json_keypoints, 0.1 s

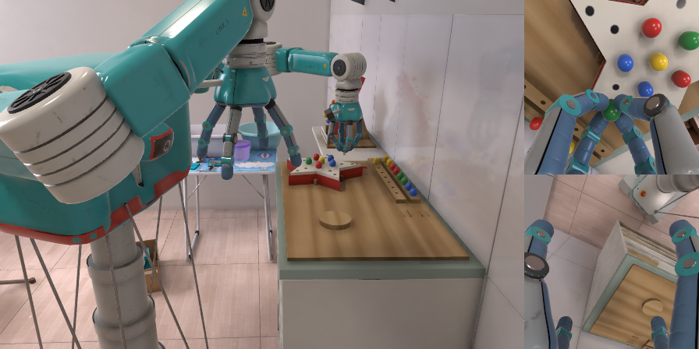R 393 -145 247, 0 0 -100, 1 100 0, 126, tips 0 -73 123, 72 0 123, 0 72 123, -72 0 123. L 458 422 96, 1 0 -100, -91 -41 0, 12, tips 0 12 123, 13 0 123, 0 -13 123, -13 0 123. Base. Camera 603 -685 436, -31 88 -36, 95 32 -2
{"right": {"points": [393.5, -144.9, 367.1, 392.7, -217.9, 247.1, 393.9, -71.8, 247.1], "thumb": [0.0, -72.6, 123.2], "index": [72.4, 0.0, 123.3], "middle": [0.0, 72.4, 123.3], "ring": [-72.4, 0.0, 123.3]}, "left": {"points": [457.3, 422.1, 215.8, 443.4, 415.6, 95.7, 472.3, 428.7, 95.9], "thumb": [0.0, 12.2, 122.7], "index": [12.6, 0.0, 122.6], "middle": [0.0, -13.0, 122.9], "ring": [-12.7, 0.0, 122.6]}, "base": [0.0, 0.0, 0.000]}

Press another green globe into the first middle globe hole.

{"right": {"points": [394.0, -144.8, 366.9, 393.3, -217.9, 246.9, 394.5, -71.8, 246.9]}, "left": {"points": [452.9, 423.3, 211.5, 444.0, 418.9, 91.5, 462.2, 427.2, 91.5], "thumb": [0.0, -0.6, 115.4], "index": [-5.2, 0.0, 112.6], "middle": [0.0, 6.5, 110.9], "ring": [5.4, 0.0, 111.7]}, "base": [0.1, 0.0, 0.000]}
